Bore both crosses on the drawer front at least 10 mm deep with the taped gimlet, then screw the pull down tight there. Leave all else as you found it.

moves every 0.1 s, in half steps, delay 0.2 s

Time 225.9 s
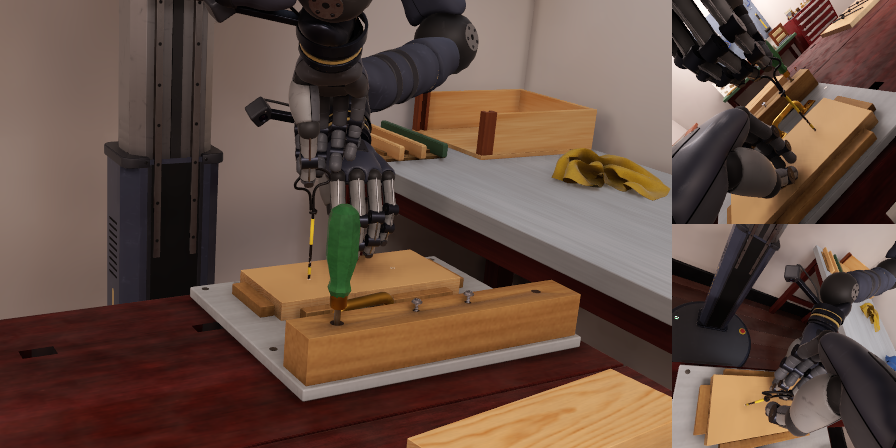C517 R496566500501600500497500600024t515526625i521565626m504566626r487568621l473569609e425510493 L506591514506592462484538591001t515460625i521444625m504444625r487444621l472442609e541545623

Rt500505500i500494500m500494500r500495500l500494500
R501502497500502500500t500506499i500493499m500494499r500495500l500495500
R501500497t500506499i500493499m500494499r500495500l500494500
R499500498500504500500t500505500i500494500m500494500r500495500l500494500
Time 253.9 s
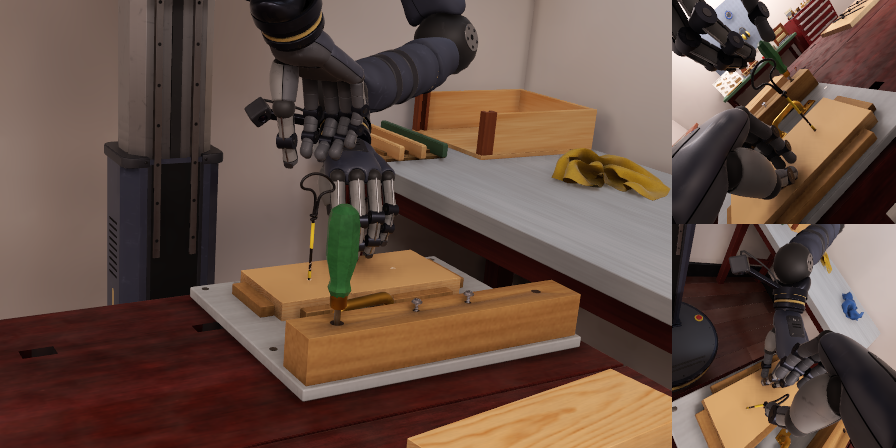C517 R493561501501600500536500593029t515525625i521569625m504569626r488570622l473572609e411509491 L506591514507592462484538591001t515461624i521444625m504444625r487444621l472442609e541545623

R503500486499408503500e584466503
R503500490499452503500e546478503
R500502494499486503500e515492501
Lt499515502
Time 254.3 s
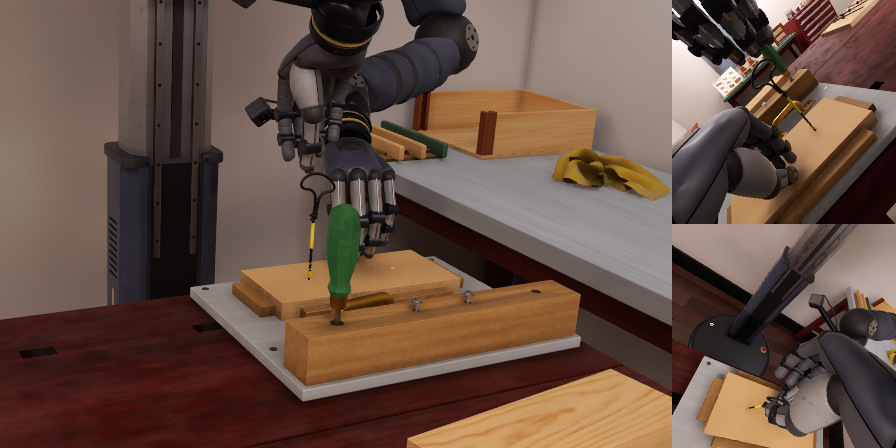C517 R493561498501600500460500592029t515525625i521569625m504569626r488570622l473572609e431503491 L506591514506592462484538591001t515461624i521444625m504444625r487444621l472442609e541545623

hold
hold
R508516499503506503500
R513534500508512504500t500505500i500496500m500495500r500495500l500496500
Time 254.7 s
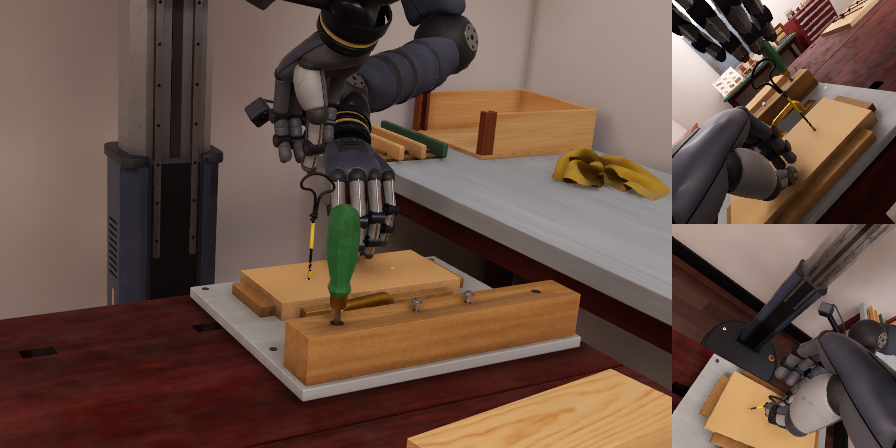C517 R493561497500600500455500589029t515525625i521569625m504569626r488570622l473572609e433502491 L506591514507592462484538591002t515461624i521444625m504444625r487444621l472442609e541545623

R511542500t500506500i500495500m500494500l500495500
R504538499i500495500m500494500r500494500l500495500
R500528500t500505500i500495500m500494500r500494500l500495500
R498516501t500505500i500495500m500494500r500494500l500495500
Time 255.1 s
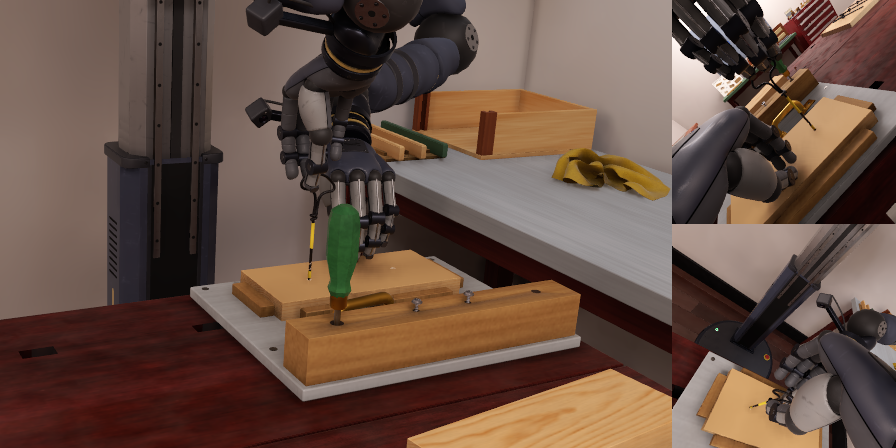C517 R495566497498600504460496591022t515528625i521566625m504565626r488566622l472569609e436505493 L506591514506592462484538591002t515461623i521444625m504444625r487444621l472442609e541545623

R500508500500502500500t500505500i500495500m500494500r500494500l500495500
R501502497500504500500t500505500i500495500m500494500r500494500l500495500
R501500497500504500500t500505500i500495500m500494500r500494500l500495500 Lt499514504
R500500500500506500500t500505500i500494500m500499499r500496500l500495500
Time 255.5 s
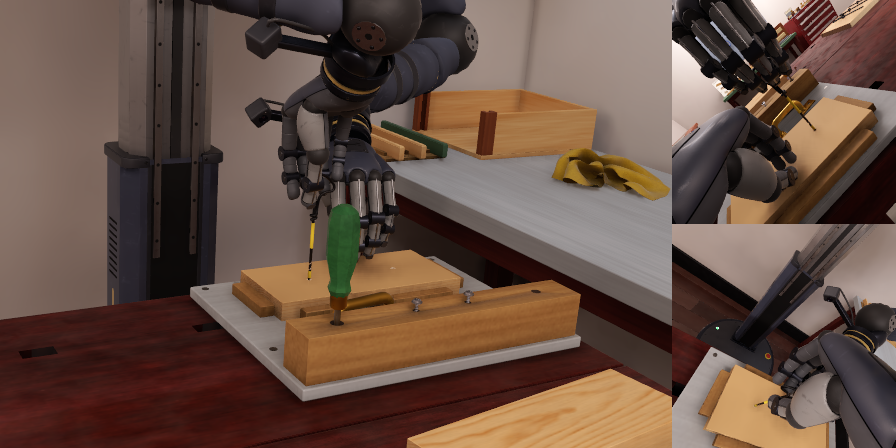C517 R494570497498600503460496592009t515534625i521560626m504558626r488559622l472562609e436506494 L506591514507592462484538591002t515461623i521444625m504444625r487444621l472442609e541545623

R500502500500506500500t499506500i500494500m500499499r500499499l500495500
R501504497500512500500t500504498i500498499m500496498r500497499l500492500
R501506502499548503500t502519492i499491495m501491497r500496498l500493500
R501506508497588503500t504533482i498483491m501487495r501494497e417520489 Lt500515502
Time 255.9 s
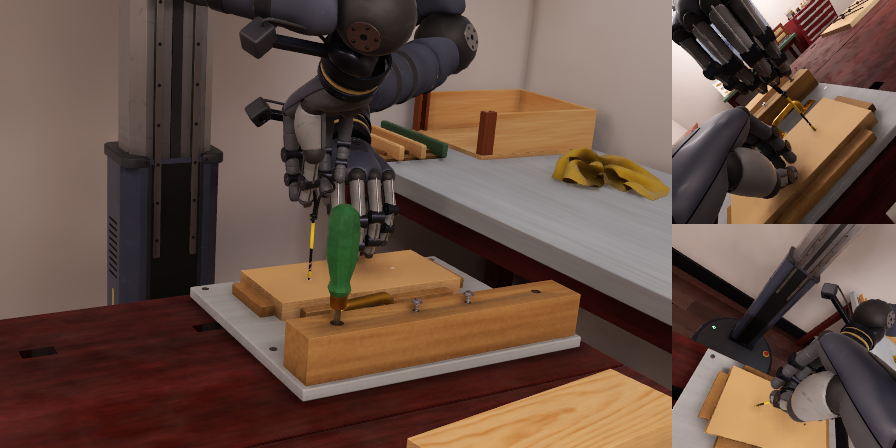C517 R494570498499600503464496593000t515540625i521553626m504555626r487556623l472556609e435507494 L506591514506592462484538591001t515460625i521444625m504444625r487444621l472442609e541545623

R500504511497610503500t506540475i498479489m501485493r502491496e392522490
R502502510498614501500r501493497e387524499
R506500511498612501500t507535478i496481490m502484492r500496499e391520505
R511498507498612501500t509531480m504484491
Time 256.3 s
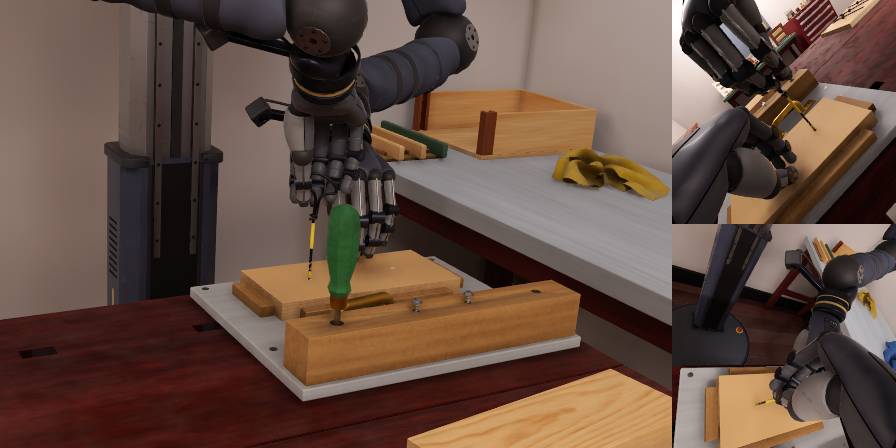C517 R494572499498600502517498598000t514546622i523550624m503553626r488553621l472549609e421511493 L506591514506592462484538591001t515461624i521444625m504444625r487444621l472442609e541545623

R515496505498608501500m503483491
R515496505498602501500t508531480m500485492r501496499e439530531
R516498503498596501500e458546543
R515498501496594501500r501495498e475548543
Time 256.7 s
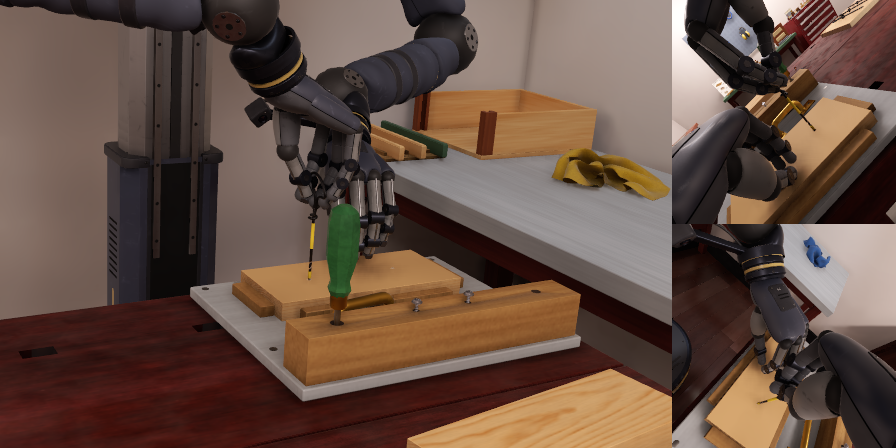C517 R495572502498600502584500555000t513549621i522547623m505553626r487552621l472549609e400514495 L506591514507592462484538591001t515461624i521444625m504444625r487444621l472442609e541545623

R517496500496596501500r501494497e495552544
R518496498496602501500i497484491
R517496494496608501500
R516496490496612501500
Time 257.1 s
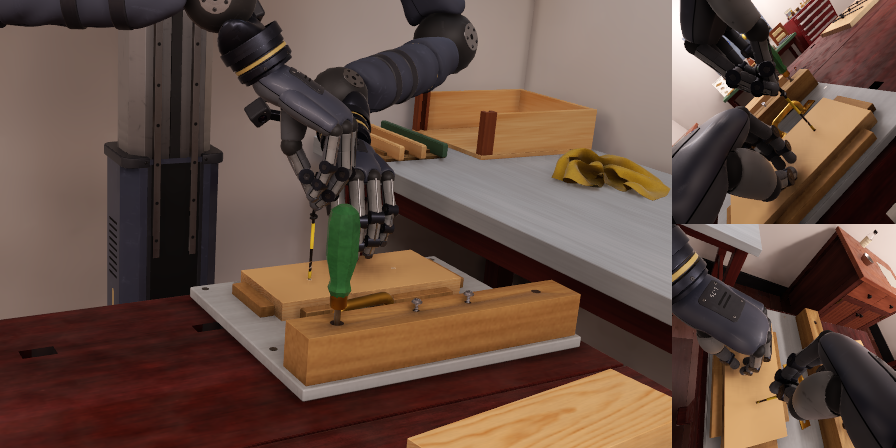C517 R497572503499600502599502488000t513549621i522547623m509553627r487553622l472549609e394524504 L506591514507592462484538591002t514461624i521444625m504444625r487444621l472442609e541545623

R514496486496614501500
R512496485496614501500
R508496487497600503500t505522488i498489495m496489494r501496498e592532554
R503496490497554503500t501505498i499497499m499498499r500499500
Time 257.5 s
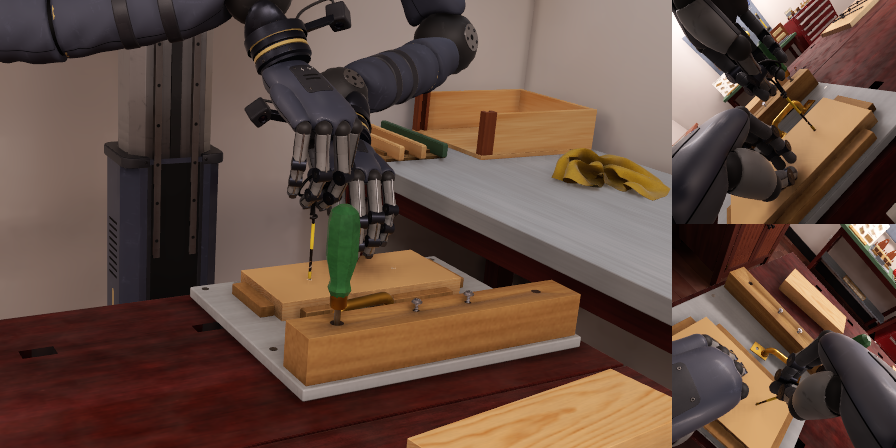C517 R500572502500600502560502420000t513549621i522547623m509553627r487552622l472549609e405538518 L506591514507592462484538591001t515461624i521444625m504444625r487444621l472442609e541545623

R500494494497512503500t500499500i500501500m501501500r500501500l500501500
R499490496499492503500t501498500i500503500m503503500r500502500l500503500
R499482498501484502500t501497500i500503500m502504500r500503499l500504500
R500470500501470502500t501495500i500506500m502505499r500504499l500507500
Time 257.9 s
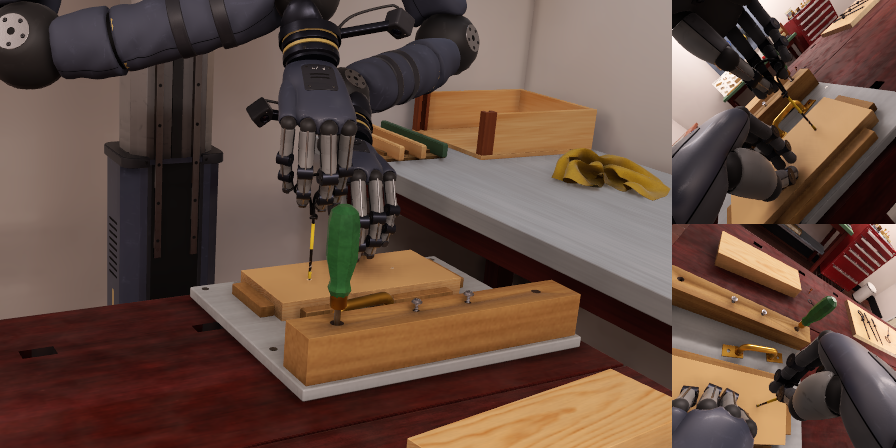C517 R501572500501600500520500402000t513547622i522548624m507554627r487554623l472549609e416543525 L506591514506592462484538591002t516461624i521444625m504444625r487444621l472442609e541545623

R498460501499460503500t502484501i500514501m499512499r500514499l500518500
R497456503499454503500t502473501i501522500m499517498r500517500l500519501
R495460504501444502500t501490502i499509501m496502499r500503500l500507500
R493478505501418502500t501495501i498506501m497501499r500502500l501505499e440458447
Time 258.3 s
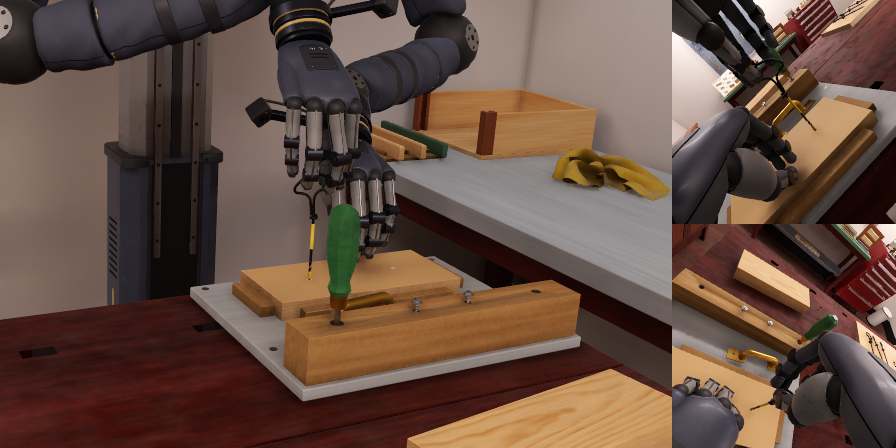C517 R501566501501600500539500408004t513539622i523556624m510561627r487561622l472558609e412540521 L506591514506592462484538591002t515461624i521444625m504444625r487444621l472442609e541545623

R491494505501396502500i498499501m497498500e426444437
R488502507503386501500m498502500
R487502505502386499500l500501500
R489502498502392499500
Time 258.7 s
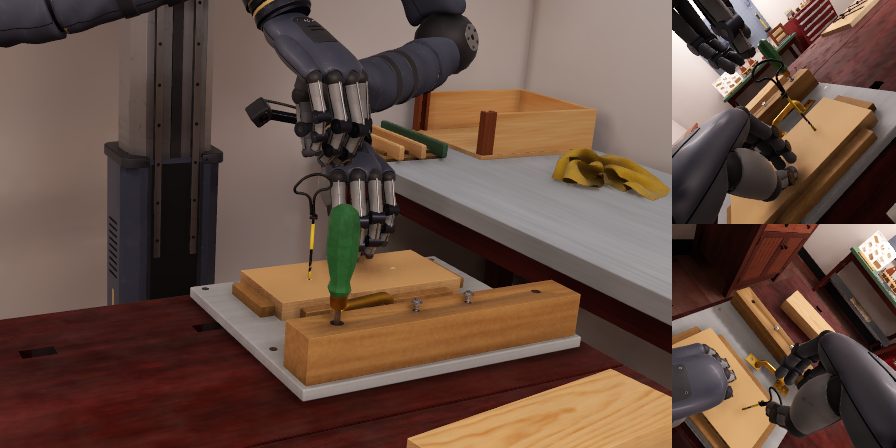C517 R499560502499600499583500445028t515525624i521569625m506568625r487569622l473570609e401532510 L506591514506592462484538591002t515461624i521444625m504444625r487444621l472442609e541545623

R490502495502398499500
R492502495502400499500
R491502493502398499500
R493502492503394501500
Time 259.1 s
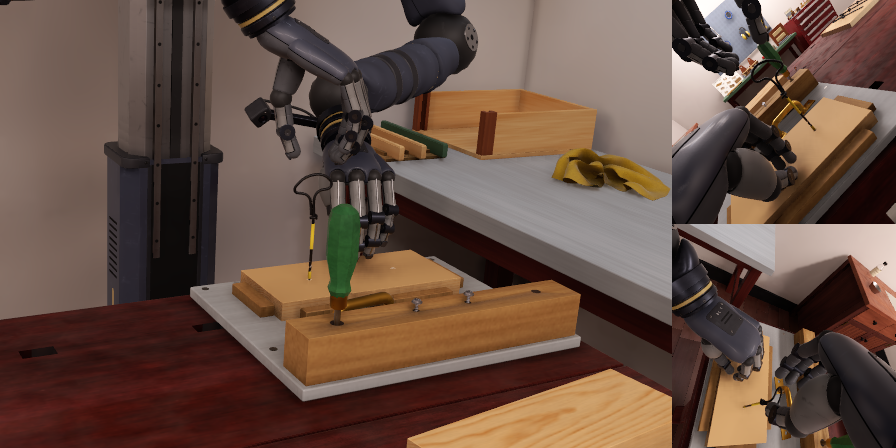C517 R496560503500600499598501522029t515525624i521568626m504569626r487570622l473571609e395519499 L506591514507592462484538591002t515461624i521444625m504444625r487444621l472442609e541545623

R494502489501390502500
R496502489500386500500
R498502488500384500500e605462483
R500502487501382502500e609456490
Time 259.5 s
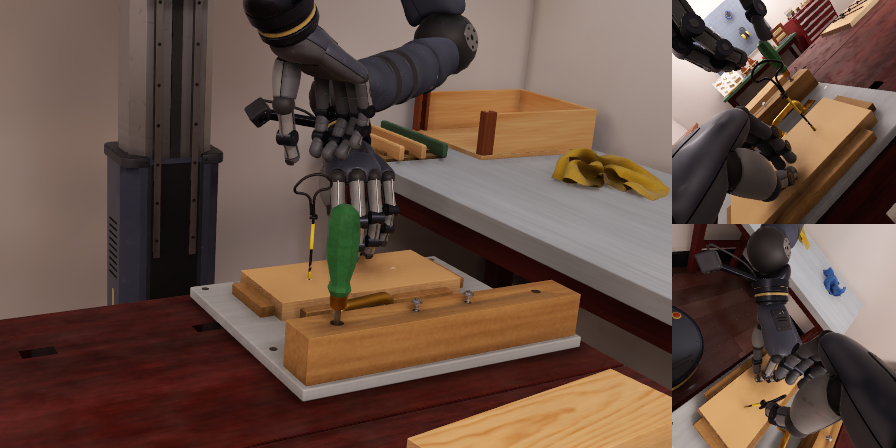C517 R494560501500600500554500584029t515525624i521568626m504569626r487570622l473571609e408513493 L506591514507592462484538591002t515461624i521444625m504444625r487444621l472442609e541545623

R503500486499384503500e607452497
R503500490499414503500e578456497
R502500493499460503500
hold
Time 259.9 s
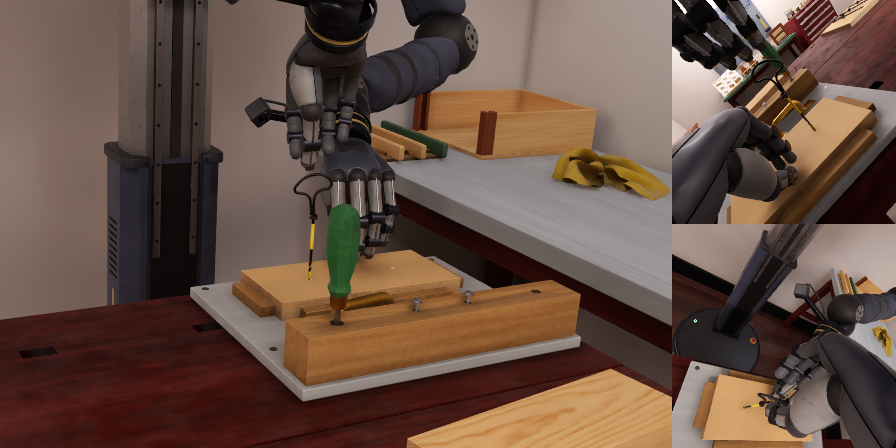C517 R494560499501600500471500596029t515525624i521568626m504569626r487570622l473571609e429505491 L506591514507592462484538591002t515461624i521444625m504444625r487444621l472442609e541545623

hold
Lt499514504
hold
R501506497501504502500
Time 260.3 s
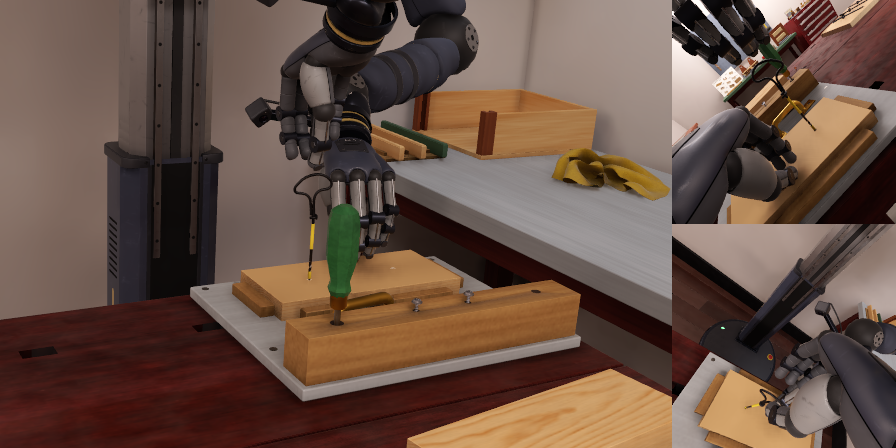C517 R494560498500600500455500589029t515525624i521568626m504569626r487570622l473571609e434502491 L506591514507592462484538591002t515461624i521444625m504444625r487444621l472442609e541545623

R494526494504524501500 Lt500514502
R488544491508540499500t500505500i500494500m500494500r500495500l500495500
R491548493508530499500
R497540497t500505500i500493500m500494500r500494500l500495500
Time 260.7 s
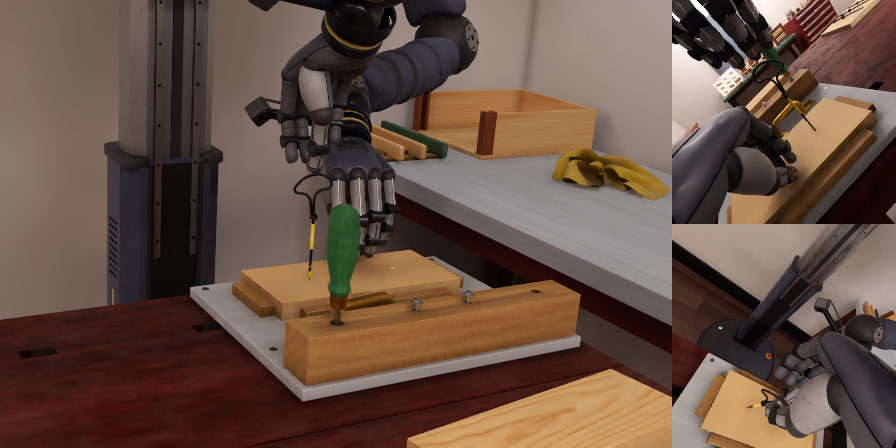C517 R494562498500600501462499592029t515525624i521568626m504569626r487570622l473571609e432503491 L506591514506592462484538591001t515460625i521444625m504444625r487444621l472442609e541545623

R503526501500502500500t500504500i500493499m500494499r500494500l500495500
R503516501t500504500i500494500m500494500r500494500l500495500
R502508499500502500500t500504500i500494500m500495500r500494500l500495500
R499502498500504500500t500504500i500495500m500495500r500494500l500495500 Lt500515503
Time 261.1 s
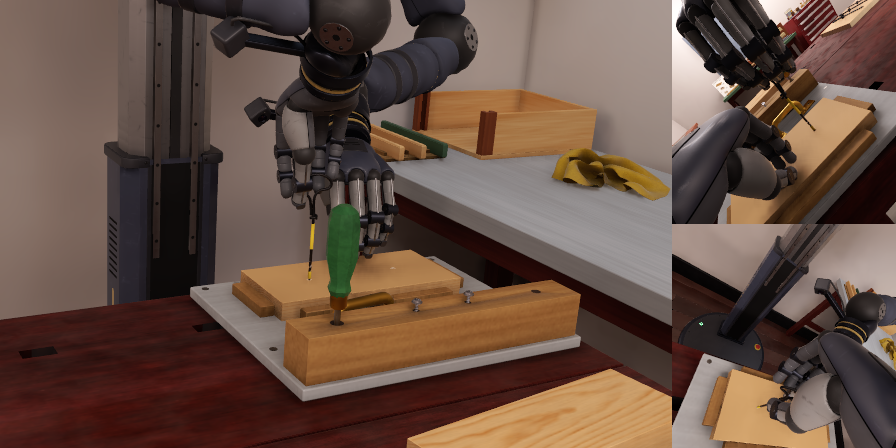C517 R493571497501600505475496597016t515530624i521560626m504562626r487563622l472565609e430508493 L506591514507592462484538591001t515461624i521444625m504444625r487444621l472442609e541545623

R499500498500504500500t500504500i500494500m500494500r500494500l500495500
R500500500500504500500t500504500i500495500m500495500r500494500l500495500
R502502499500504500500t500504500m500500499l500495500
R503506501500516500500t499505500l500496500
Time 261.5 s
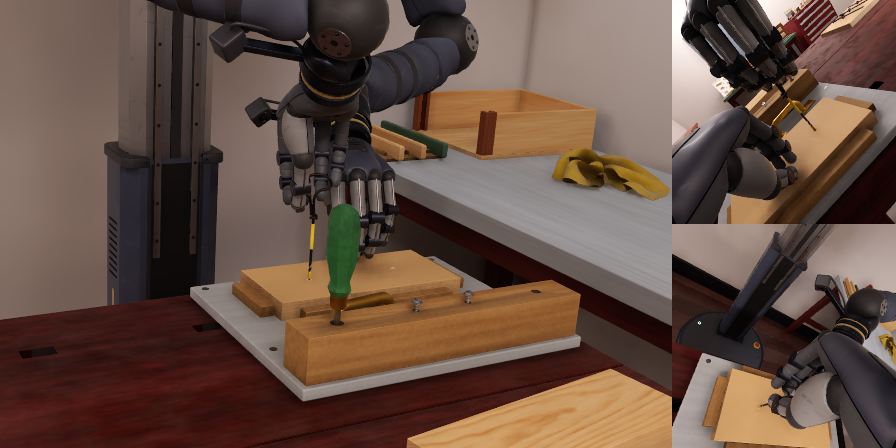C517 R493571497501600504477496597004t515535624i521554626m504556626r487555622l472559609e429508493 L506591514507592462484538591001t515461624i521444625m504444625r487444621l472442609e541545623

R502508506499556503500t499505500e449512495 Lt499515503
R500506513499594504500t500502500i500497499m500499500r500497500l501497500e409520497
R501502515499612504500t501511496i499491497m500496499r500495500l501495500e392522501
R504500516501614504500t504528486i498482492m500491496e393520509 Lt499515502
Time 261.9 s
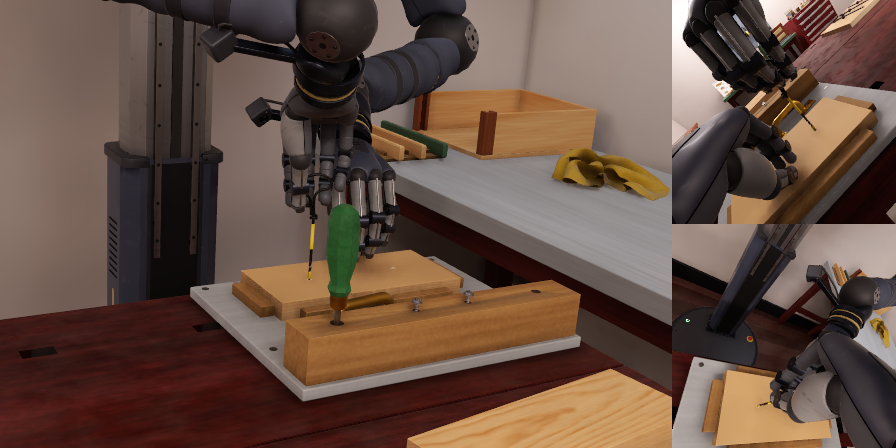C517 R493572499501600503496497600000t515540625i521551626m504556625r487552622l472553609e425510493 L506591514506592462484538591001t515461624i521444625m504444625r487444621l472442609e541545623

R508500516501608502500t508543474i497476487m501488494r502492496e406512511
R513500512501600502500t508541475m501487494r503491495e422508513
R517498511500596500500t509537477m501487494e441530530
R520494508498596501500t510534479r501496498e457566558
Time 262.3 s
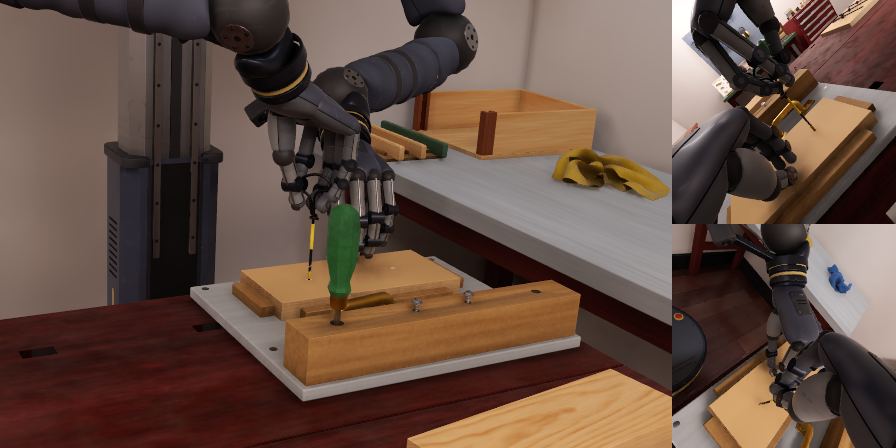C517 R494573502499600503570498572000t512543623i521547624m504555625r487548622l473549609e403513494 L506591514507592462484538591002t515461624i521444625m504444625r487444621l472442609e541545623

R520494503498598501500e477578570
R521494499498600501500r500497499e497570567
R521494494496602501500
R522494490497608503500r501496498 Lt500514504
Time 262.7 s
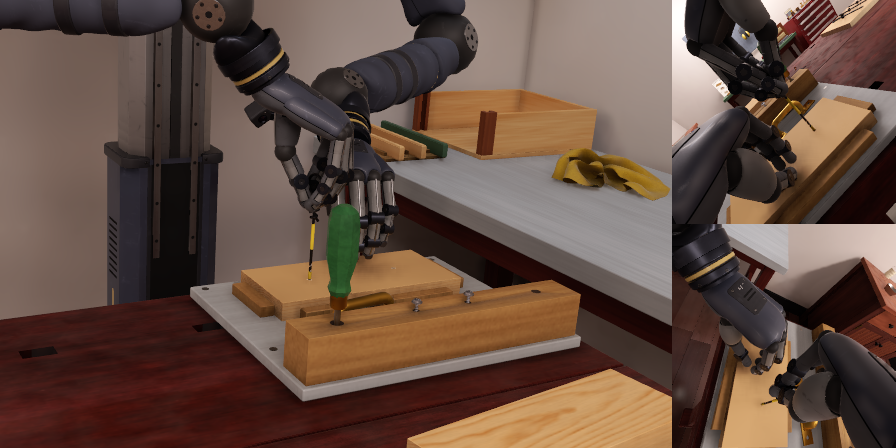C517 R496573504500600503600500509000t511545622i521544623m506553625r488546621l473548609e394525504 L506591514507592462484538591002t514461623i521444625m504444625r487444621l472442609e541545623

R522494485497614503500i497483490r501495497
R518494481496618501500t511535478 Lt501514504
R514494480496610501500t508527485i498487493m499491495r501497499e591538558
R507494485497566503500t503510496i499496498m499497499r500499500e559512523
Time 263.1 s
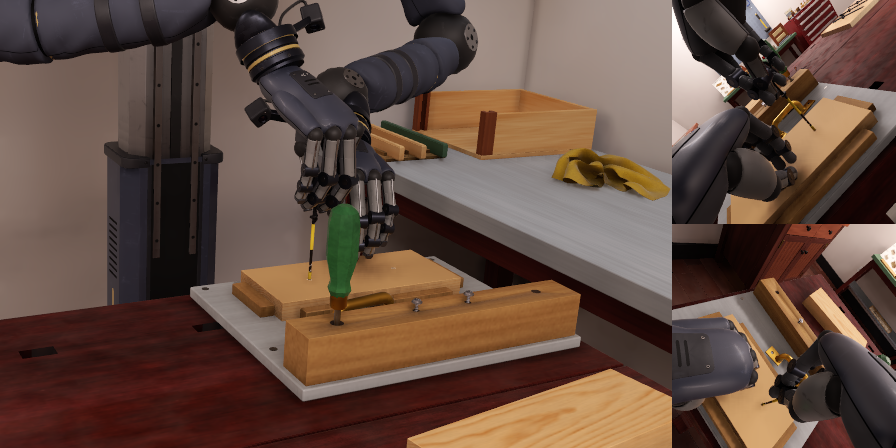C517 R500573504500600503577502436000t511546622i521542623m506553625r488546621l473548609e401539519 L506591514507592462484538591001t515461624i521444625m504444625r487444621l472442609e541545623

R500492489497520503500t500499500i500501500m500501500r500501500l500501500e521498499
R497488492498494501500t501498500i500502501m501502500r500502500l500502500 Lt499515502
R498482494498484501500t501498500i500503501m501504500r500503500l500504500
R497470499498472501500t501498500i500504501m501504500r500504500l499505500 Lt499515502
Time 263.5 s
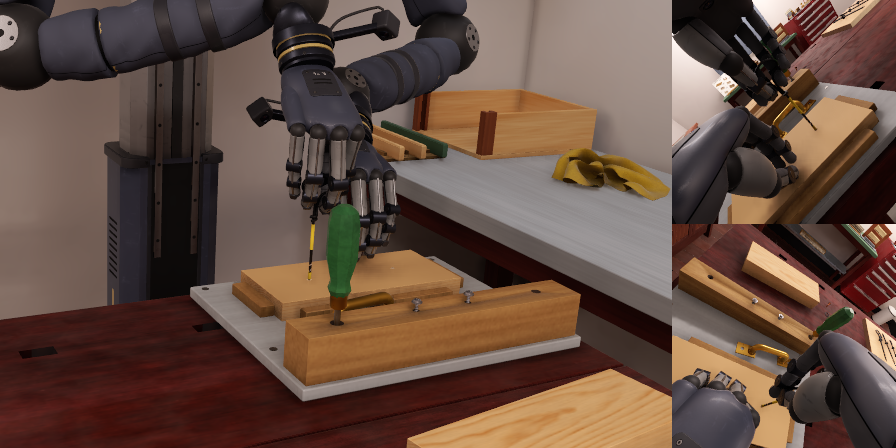C517 R502573502501600502537501407000t510543622i521543623m506554626r487548621l473549609e413543527 L506591514506592462484538591001t516461625i521444625m504444625r487444621l472442609e541545623

R497458503500460500500t503488500i501514499m500512500r500512499l499514500
R497450503500454500500t505479500i501531499m499518500r499526499l499520501 Lt499514503
R492454503501448502500t505493501i500523499m498500500r500508500l500506500
R489472504501422502500t502494501i499511500m498502500r501506500l501507500
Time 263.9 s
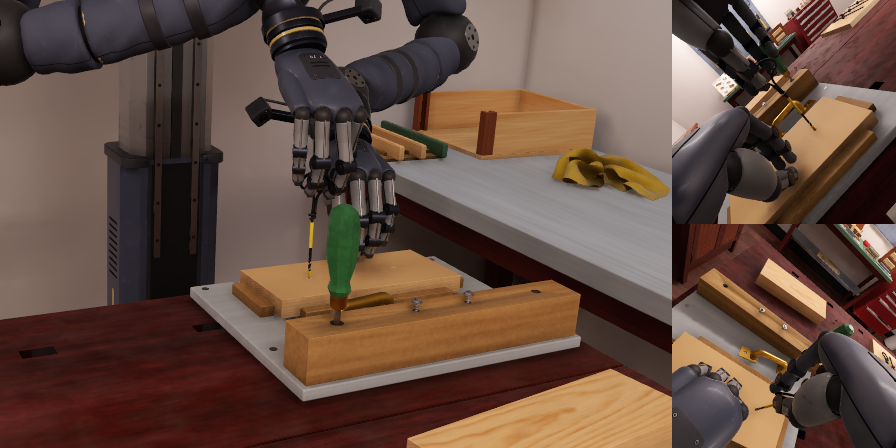C517 R501567502501600501554500416004t511536623i521550626m507560625r487555622l472556609e409541522 L506591514506592462484538591002t516461624i521444625m504444625r487444621l472442609e541545623

R486492507500396500500t500502500i499498501r501499500l501504499
R485502505499388498500
R484502502501390497500m499502500
R484502497502394499500l500501500
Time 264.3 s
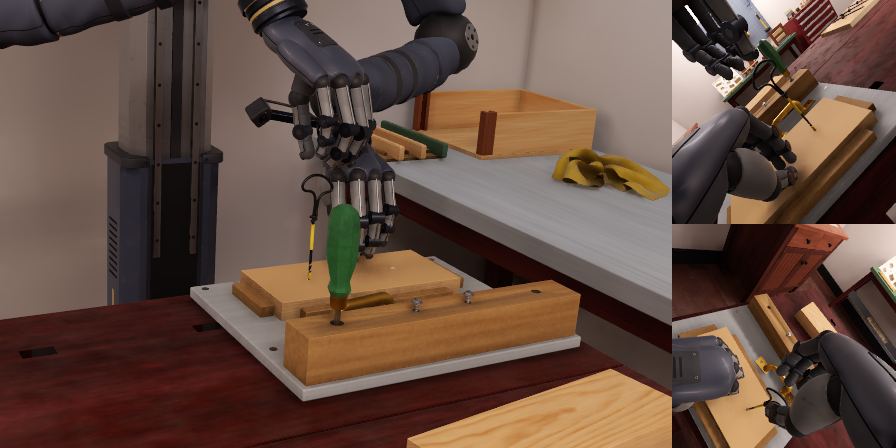C517 R499561503500600501591501458029t515524624i521571625m505567625r488568622l472569609e399532511 L506591514506592462484538591002t515461624i521444625m504444625r487444621l472442609e541545623

R485502493500396500500 Lt500514503
R488502491500394500500
R488502490502390499500
R491502486502386499500
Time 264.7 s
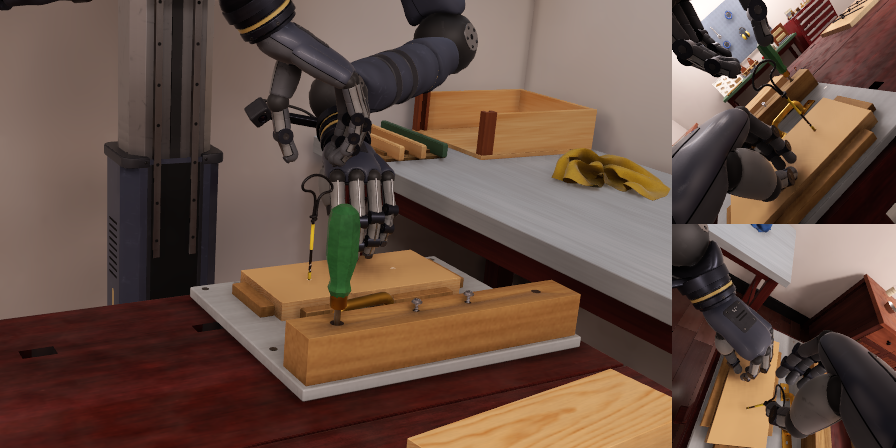C517 R495561503500600500593500535029t515525624i521569625m504569625r488569622l473571609e396520500 L506591514507592462484538591002t515461624i521444625m504444625r487444621l472442609e541545623

R492502484500382500500e596464472 Lt500514503
R496502482501380502500e606456476
R500502481499380503500e612458487
R503500484499402503500e591468499
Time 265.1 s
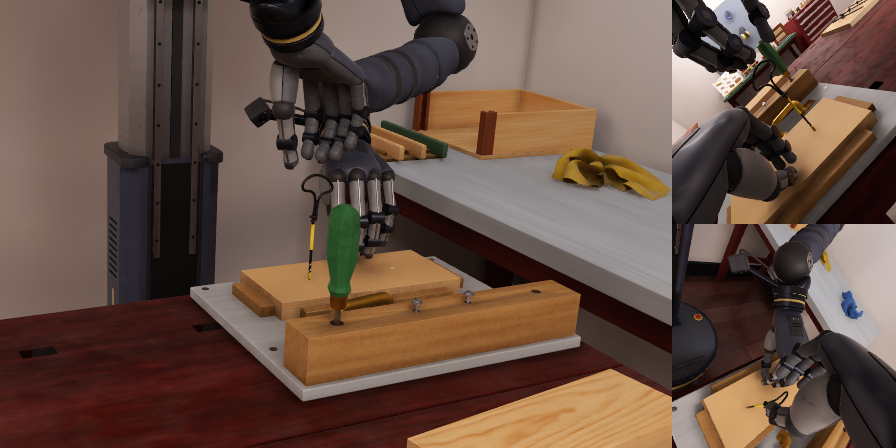C517 R493561501501600500536500593029t515525624i521569625m504569625r488569622l473571609e411513493 L506591514507592462484538591002t515461624i521444625m504444625r487444621l472442609e541545623

R501500491499450503500e549484501
R499502496501486502500
R497502499501498502500
Lt499514503
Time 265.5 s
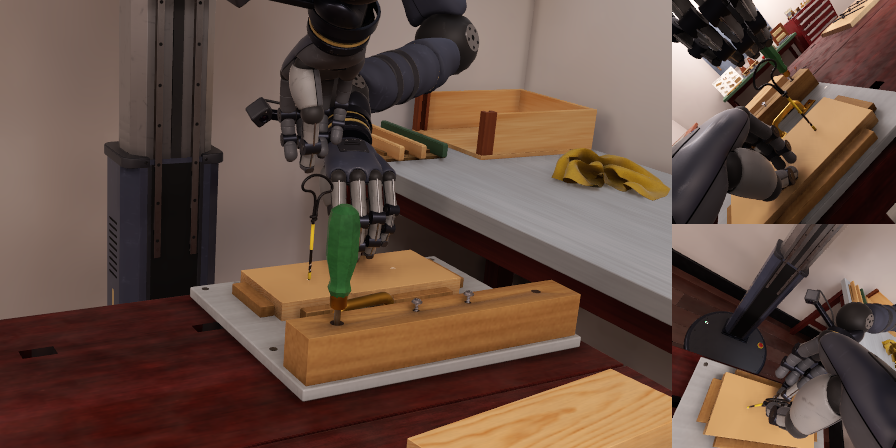C517 R493561498501600500471500596029t515525624i521569625m504569625r488569622l473571609e428507492 L506591514506592462484538591002t516461624i521444625m504444625r487444621l472442609e541545623

R505508496501486502500e517490500
R512524493505458502500e554470502
R514536493505450502500t500507500i500493500m500495500r500495500l500495500e566468506
R511538494503472501500t500509500i500490500e542488510
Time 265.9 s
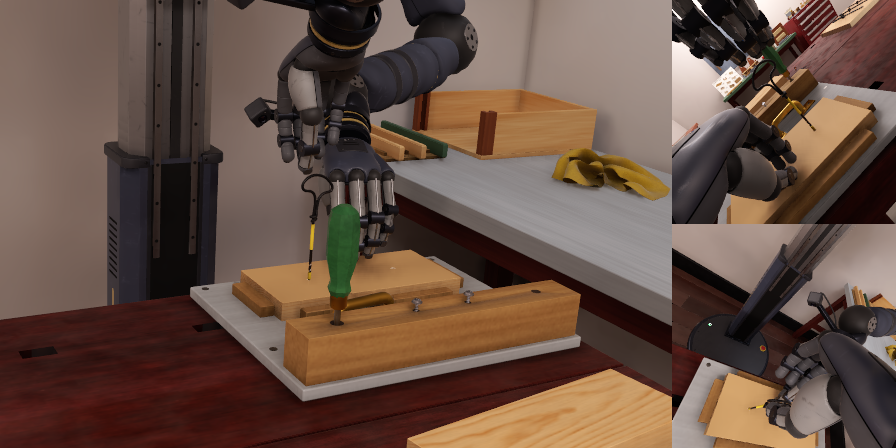C517 R493562498500600500467500594029t515525624i521569625m504569625r488569622l473571609e430506492 L506591514507592462484538591001t515461624i521444625m504444625r487444621l472442609e541545623

R503534497t500504500i500495500m500494500r500495500l500495500
R497524499t500503500i500495500m500494500r500495500l500495500
R497514499t500503500i500495500m500494500r500495500l500495500
R500506500500502500500m500494500r500495500l500495500
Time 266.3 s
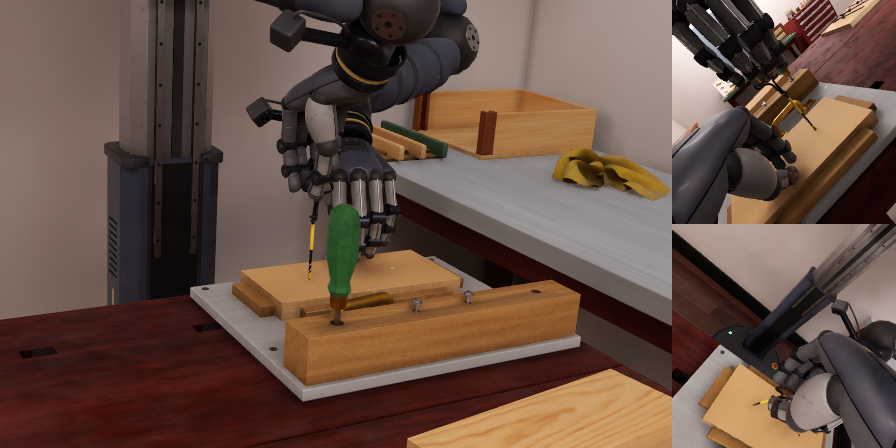C517 R495569497499600503446497584016t515532624i521561625m504564626r488565622l472567609e440503494 L506591514506592462484538591001t516461624i521444625m504444625r487444621l472442609e541545623

R502502499500504500500t500504500i500494500m500494500r500494500l500495500
R502500499500504500500t500504500i500495500m500494500r500495500l500495500
R499502498500504500500i500494500m500494500r500494500l500495500
R499504498500506500500t500504500m500499499r500499499l500495500
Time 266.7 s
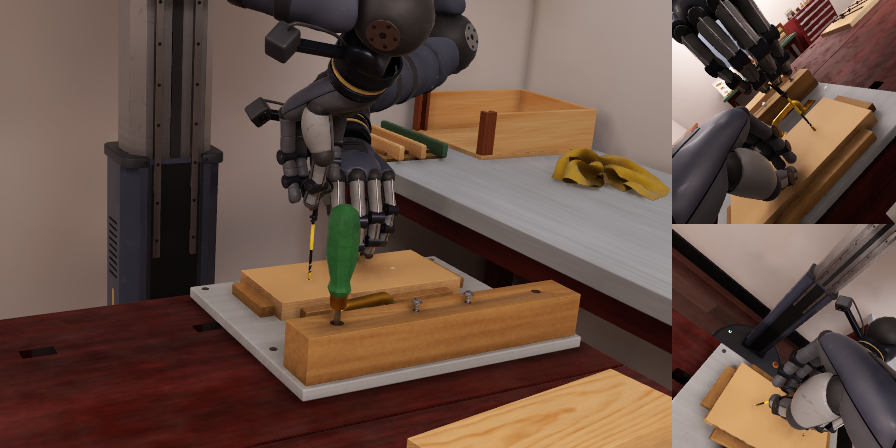C517 R495571497499600503447497585006t515535624i521556626m504557626r488558622l472560609e439504494 L506591514506592462484538591001t515461624i521444625m504444625r487444621l472442609e541545623

R500504500501526502500t500504500r500500499l500496500
R499506504499566503500t500504500m500501499
R499506509496596501500t500502500i500497499m500499500l500497500e411522483
R497502510498608501500t502515494i499490496m501495498r501496499l500495500e393522486
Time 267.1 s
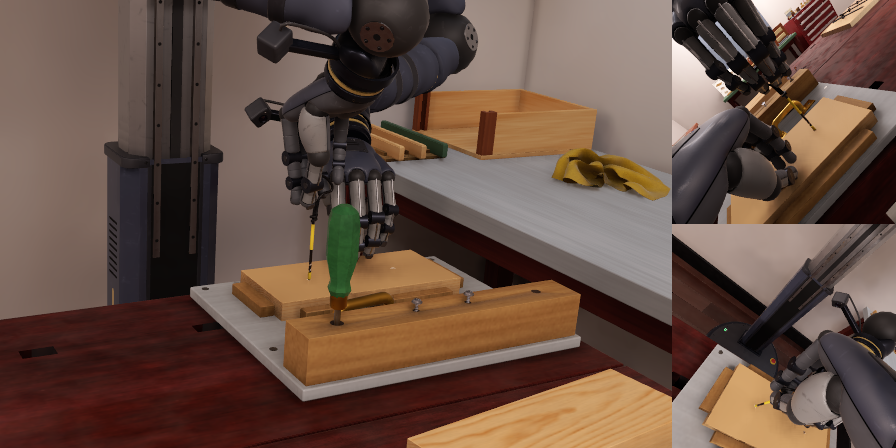C517 R494571498499600503455497589000t515539624i521551626m504555626r487557622l472554609e438505494 L506591514507592462484538591001t515461624i521444625m504444625r487444621l472442609e541545623

R500500511498612501500t505532484i498482491m501490495r501493497e389522493
R504500511498612501500t508542474i498477487m501487493r501491496e390518502
R508498510500608500500t508540475i498478488e400512506
R510496509499604498500t509537477
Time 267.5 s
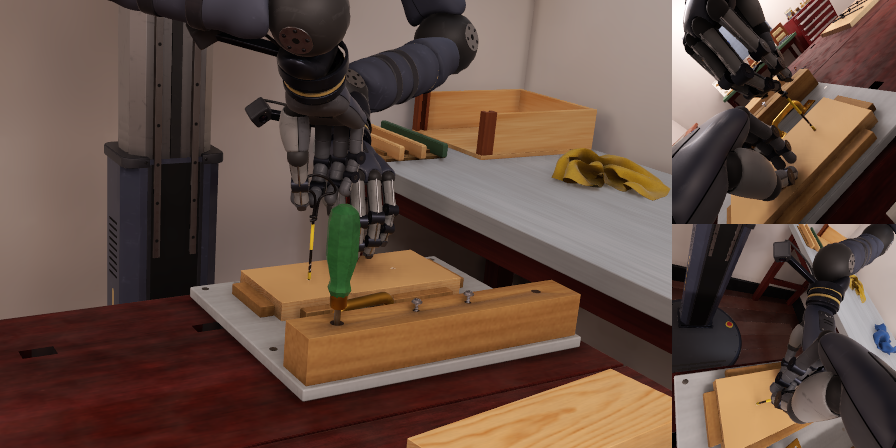C517 R494572500498600501529499596000t513540624i521547624m504555625r488559622l472549609e417510492 L506591514506592462484538591001t515461624i521444625m504444625r487444621l472442609e541545623

R513494508497598499500t510533479i498482490m500487494r500496499e430518519
R515494507498596501500i498483490e449548540
R517494505498596501500t510534479e464580566
R516494498498600501500r501496498e484590580
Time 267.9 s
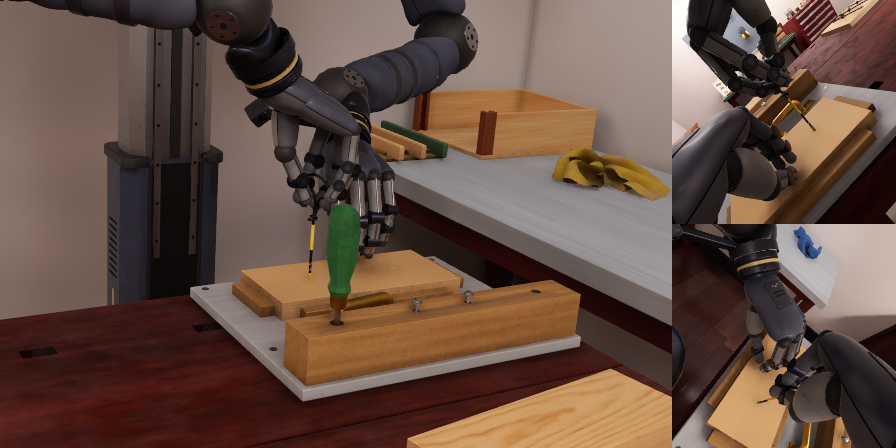C517 R495573502499600501587500549000t511546621i520543623m504554625r487555621l472549609e399513494 L506591514507592462485538591001t515461624i521444625m504444625r487444621l472442609e541545623

R515494495498606501500i498485491r501495498l501500500e505582579
R514494493496608501500m503487493
R513494489496610501500
R512494487496612501500m501487493
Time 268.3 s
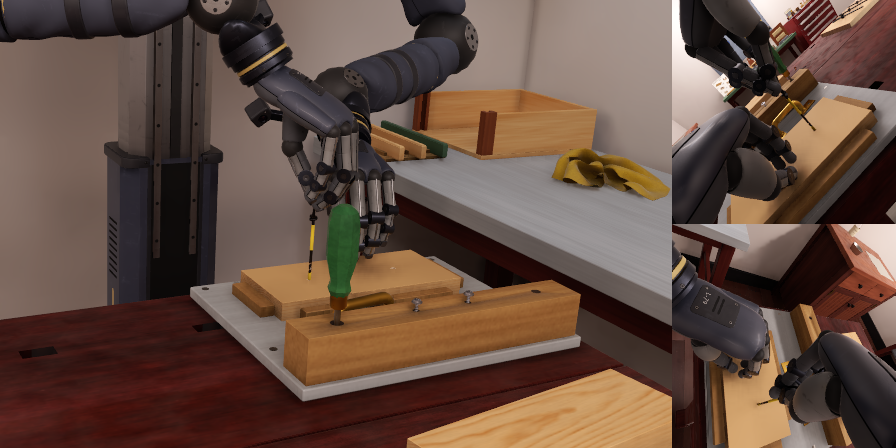C517 R498573503500600502598501478000t511547621i520542622m502554625r487555621l472549609e395530510 L506591514507592462484538591001t515461624i521444625m504444625r487444621l472442609e541545623

R510494486496612501500i498484490
R506494487496578501500t508525485i499490494m499491494r501497498l499504501
R498494490497530503500t506501498i501512503m500506499r500508500l498514502
R495490493499498503500t505478503i502531505m500517501r500513500l498524501 Lt498515503
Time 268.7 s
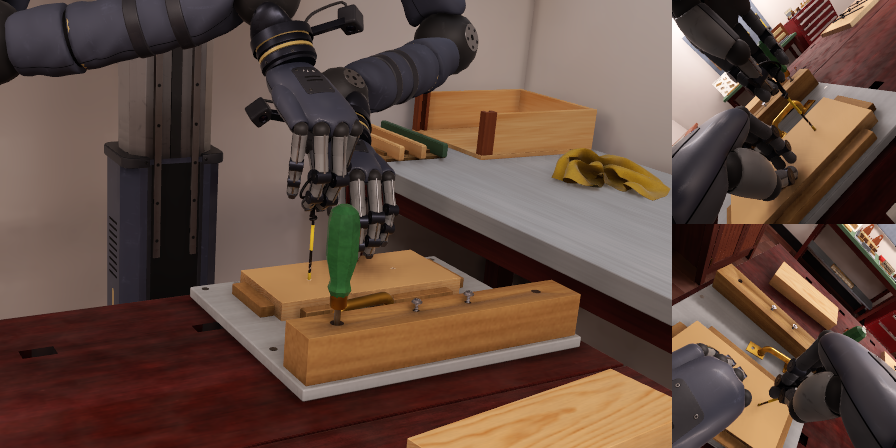C517 R500573502501600501551501414000t511547621i520541622m503554626r487556622l473548609e408543526 L506591514506592462484538591001t515461624i521444625m504444625r487444621l472442609e541545623

R496484495499488503500t504472504i501528503m500521501r499517500l500522500
R497478499501476502500t504475503m500516500r500514500l502513499
R499472504501462502500i499510499m501507499r500508500l502507498
R499460504501454502500l501504499e473474455
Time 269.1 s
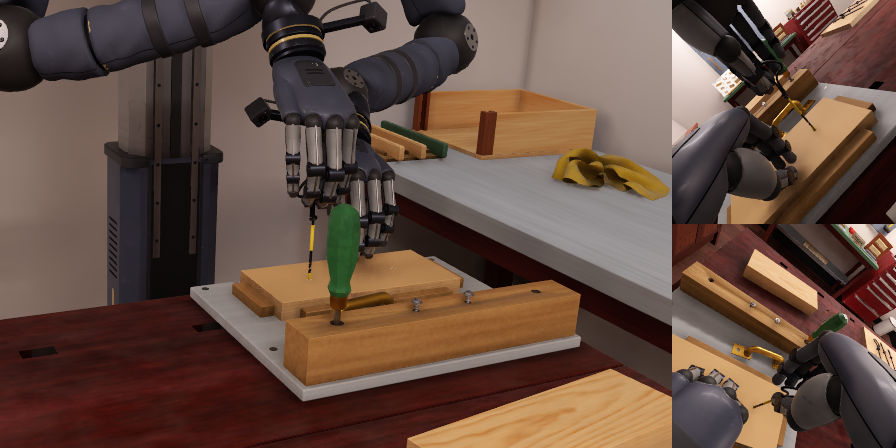C517 R500570501501600500543499410021t515531623i522565626m503568626r487568622l470570611e411544527 L506591514507592462484538591001t514461624i521444625m504444625r487444621l472442609e541545623

R497454503501452502500t500505500i500498500m500498500r500498500l500501499
R492468503501432502500m500496500r500494500l500495500
R491488503501402502500m500496500
R490498502502388499500i500498500m500496500
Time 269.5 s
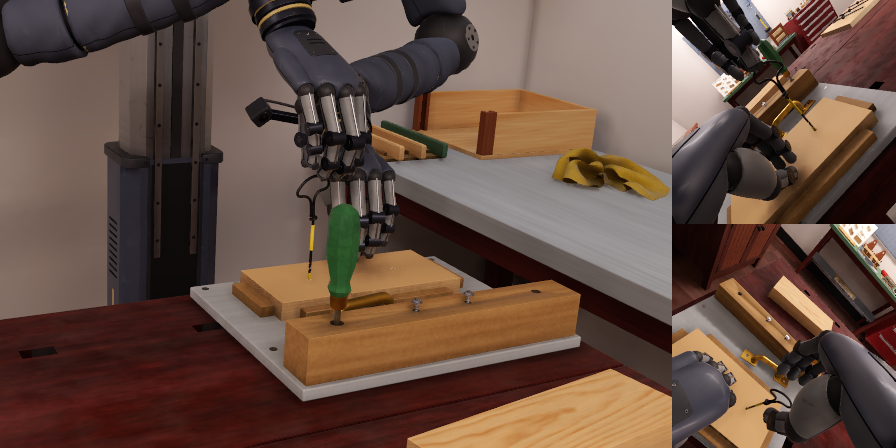C517 R499562502500600500569500427040t515519624i521574625m504575625r487576622l472577609e406539519 L506591514506592462484538591002t515461624i521444625m504444625r487444621l472442609e541545623

R489502500502390499500t500506499i500496499m500499500
R489502498502392499500t500500501i500499500m500498500
R490502495502392499500t501509498i500495499m500498499
R491502493502390499500t500498500i500501500m500499500e540466464
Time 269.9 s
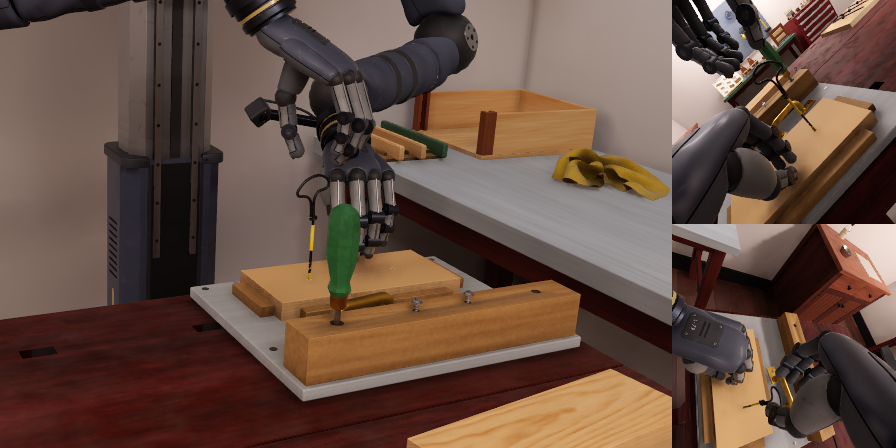C517 R497560503499600499600501495029t515526624i521569625m504570625r487570622l472572609e396527506 L506591514507592462484538591002t515461624i521444625m504444625r487444621l472442609e541545623

R491502493503386501500t500497500e566476472
R492502490503382501500i500503501
R495502487503380501500
R499502485501380502500
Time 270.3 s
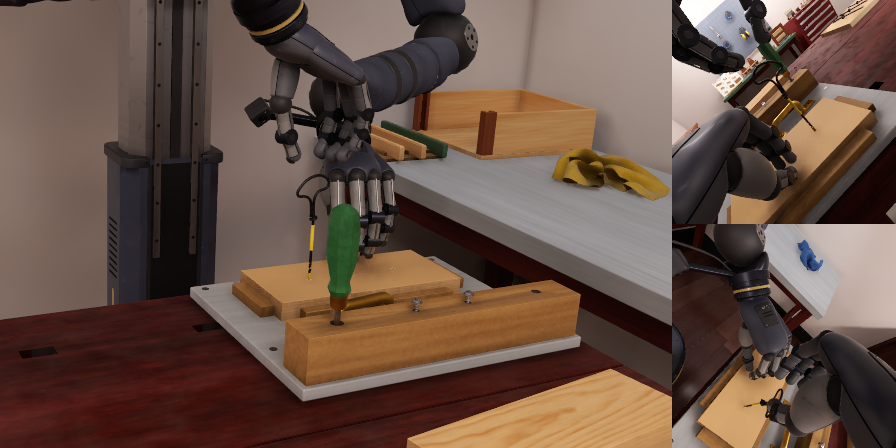C517 R495560502500600499572501570026t515527624i521567625m504569625r487570622l472572609e403518497 L506591514507592462484538591001t515461624i521444625m504444625r487444621l472442609e541545623

R502500487501380502500
R502500489501400502500e591450488
R502500493499444503500e547460489
R498502494
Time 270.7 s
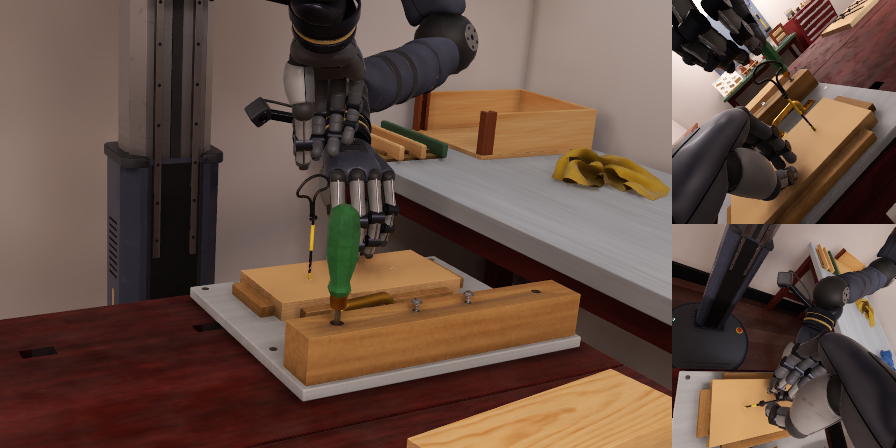C517 R494560499501600500491500600029t515525624i521569626m504569625r487570622l472572609e425511494 L506591514506592462484538591001t515461624i521444625m504444625r487444621l472442609e541545623

hold
hold
hold
R500524489504462501500e533474498
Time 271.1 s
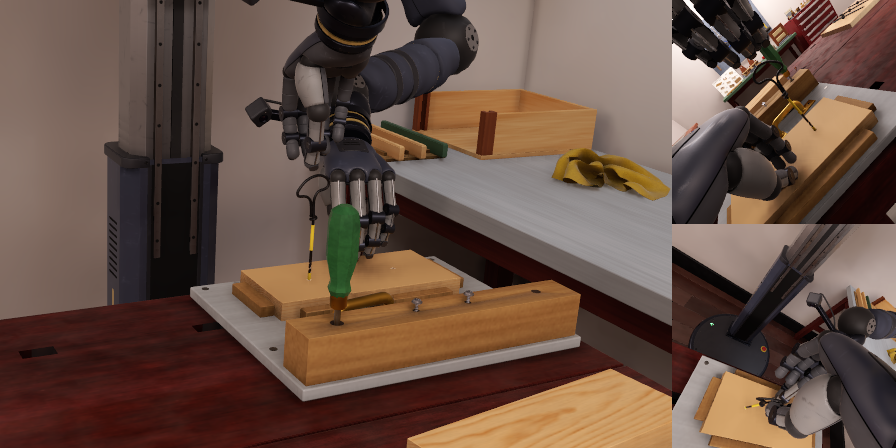C517 R494560498501600500467500594029t515525624i521569626m504569625r487570622l472572609e431506492 L506591514506592462484538591001t515461624i521444625m504444625r487444621l472442609e541545623

R500546481506430500500t500503500i500495500m500496500r500495500l500496500e561456499
R500548483504448501500t500509500i500494500m500490500l500495500e549474506
R502540493t500504500i500494500m500496500r500494500l500495500e523502511
R499528498t500504500i500494500m500495500r500494500l500495500
